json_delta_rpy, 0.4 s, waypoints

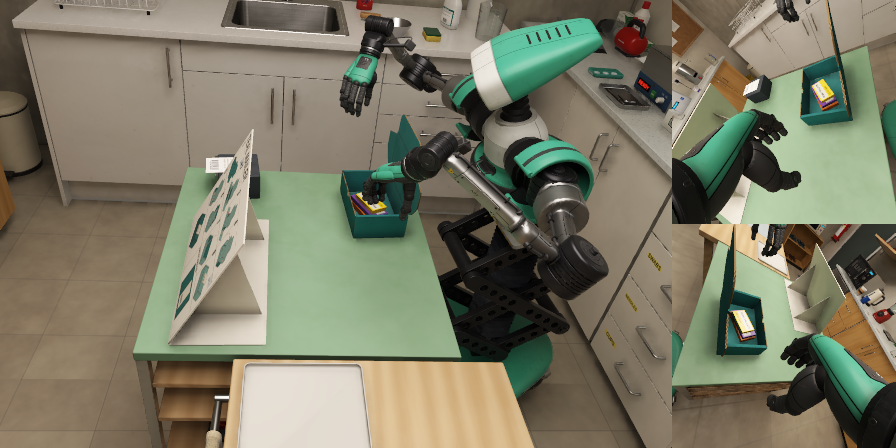R 441 -229 1015, -1 0 -100, 57 82 -1, 60, tips 15 9 124, 21 84 125, 4 84 125, -12 85 122, -27 87 109. L 466 220 993, 0 0 -100, -47 88 0, 60, tips 15 -9 124, 21 -84 125, 4 -84 125, -13 -85 122, -28 -87 109. Base. Camera 814 1175 1683, -19 -78 -60, -98 17 9

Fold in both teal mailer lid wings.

{"right": {"position": {"x": 0.2, "y": -0.1, "z": -0.7}, "thumb": {"thumb_x": -0.7, "thumb_y": 0.0, "thumb_z": 0.0}, "index": {"index_x": 0.0, "index_y": 0.2, "index_z": 0.0}, "ring": {"ring_x": -0.1, "ring_y": -0.2, "ring_z": 0.0}}, "left": {"position": {"x": 0.2, "y": 0.0, "z": -0.5}, "thumb": {"thumb_x": 0.1, "thumb_y": 0.8, "thumb_z": 0.0}, "index": {"index_x": 0.0, "index_y": 0.1, "index_z": 0.0}, "middle": {"middle_x": 0.0, "middle_y": 0.3, "middle_z": 0.0}, "ring": {"ring_x": 0.0, "ring_y": -0.2, "ring_z": 0.0}, "little": {"little_x": -0.1, "little_y": 0.0, "little_z": 0.0}}, "base": {"forward": 0.0, "left": -0.1, "turn_left": 0.0}}
